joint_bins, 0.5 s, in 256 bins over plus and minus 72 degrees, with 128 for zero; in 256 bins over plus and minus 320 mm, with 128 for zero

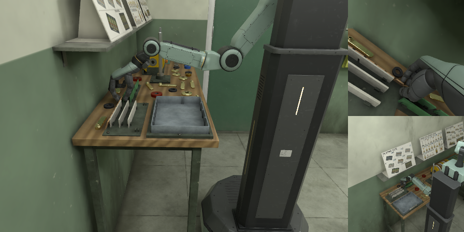R joints -96 29 76 -4 -64 6, -6 704 29, -1 7 -100, -2 100 7, 14, tips 20 39 149, 31 72 150, 8 73 149, -13 48 80. Torso joints 676. Base. Camera -996 458 407, 90 1 -43, 2 -100 2

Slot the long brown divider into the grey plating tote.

128 128 128 128 128 128 8 128 130 128 128 126 128 128 126 128 128 128 128 128 128 128 128
